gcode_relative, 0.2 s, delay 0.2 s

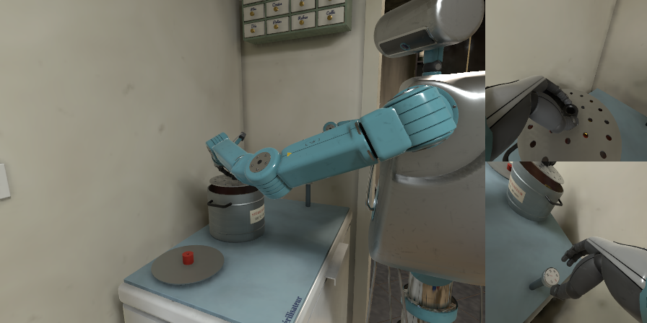R 517 -415 177, 0 1 -100, 87 49 0, 54, tips 15 12 124, 24 81 126, 6 81 126. L 638 -11 248, -15 -67 -72, -98 22 0, 25, tips 15 -26 124, 21 -66 125, 4 -66 125. Base. Camera -12 837 504, 57 -80 -19, -81 -58 -4

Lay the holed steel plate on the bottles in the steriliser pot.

T1 G91 G1 X0.0 Y0.0 Z0.0 A0.0 B0.0 C0.0 S54.1
T2 G91 G1 X1.0 Y-0.6 Z-3.5 A0.0 B0.0 C0.0 S10.7
